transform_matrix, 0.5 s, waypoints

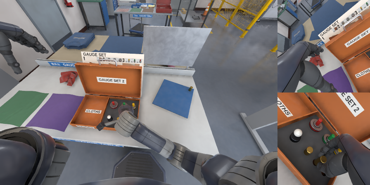R 329 111 63, 0 0 -100, 95 32 0, 12, tips 14 33 124, 24 59 126, 6 61 125, -10 43 55, -22 42 51. L 368 400 413, 0 0 -100, -100 0 0, 96, tips 15 12 123, 21 -106 124, 4 -106 125, -13 -107 122, -28 -104 102. Base. Head 5 52. Camera 107 9 605, 61 5 -79, 9 -100 0
right matrix: -0.318 0.948 0.003 0.329 0.948 0.318 0.002 0.111 0.001 0.003 -1.000 0.063; gripper: 0.012; thumb: 0.014 0.033 0.124; index: 0.024 0.059 0.126; middle: 0.006 0.061 0.125; ring: -0.010 0.043 0.055; little: -0.022 0.042 0.051
left matrix: 0.000 -1.000 -0.002 0.368 -1.000 0.000 -0.002 0.400 0.002 0.002 -1.000 0.413; gripper: 0.096; thumb: 0.015 0.012 0.123; index: 0.021 -0.106 0.124; middle: 0.004 -0.106 0.125; ring: -0.013 -0.107 0.122; little: -0.028 -0.104 0.102
base: 0.000 0.000 0.000
head: 0.088 0.908

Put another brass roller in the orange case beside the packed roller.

right matrix: -0.318 0.948 -0.013 0.330 0.947 0.318 0.052 0.110 0.053 0.005 -0.999 0.058; gripper: 0.000; thumb: 0.016 0.046 0.120; index: 0.023 0.052 0.123; middle: 0.006 0.056 0.123; ring: -0.010 0.044 0.055
left matrix: 0.000 -1.000 -0.001 0.368 -1.000 0.000 -0.001 0.400 0.001 0.001 -1.000 0.413
